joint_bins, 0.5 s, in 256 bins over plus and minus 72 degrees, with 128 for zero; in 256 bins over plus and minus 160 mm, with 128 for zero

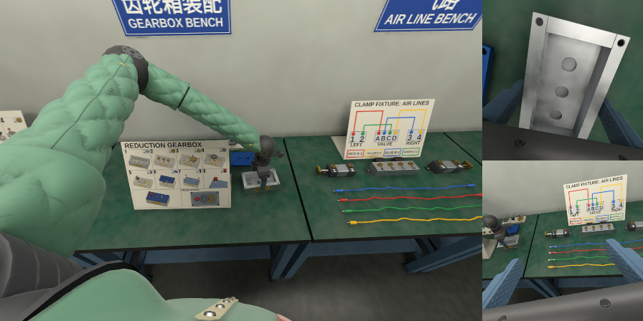R joints -13 48 69 135 -81 92 -9, 421 -583 1372, 77 40 -50, 46 -89 1, 110. L joints 92 28 -127 104 -99 54 13, 691 87 861, 0 1 -100, -91 -42 -1, 94. Torso joints 826. Base. Head 16 47. Camera 137 18 1585, 65 19 -74, 28 -96 0

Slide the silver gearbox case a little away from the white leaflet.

128 128 128 128 128 128 128 255 127 124 130 125 129 129 129 194 128 128 128 128 128 128
